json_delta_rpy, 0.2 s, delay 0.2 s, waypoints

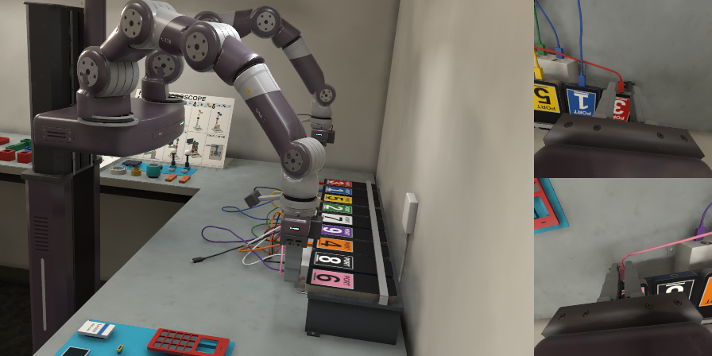R 513 -385 98, 1 1 -100, 1 100 1, 12. L 520 302 144, 1 0 -100, 0 100 0, 28. Base. Camera 560 -1283 523, -12 96 -26, 99 14 8

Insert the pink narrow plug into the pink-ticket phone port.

{"right": {"position": {"x": -1.2, "y": -0.2, "z": 0.2}, "rotation": {"roll": -0.3, "pitch": 0.1, "yaw": -0.3}, "grip": 0.00}, "left": {"position": {"x": 2.6, "y": -0.2, "z": -10.8}, "rotation": {"roll": 0.1, "pitch": 0.2, "yaw": -0.5}}, "base": {"forward": 0.0, "left": -0.3, "turn_left": 0.0}}
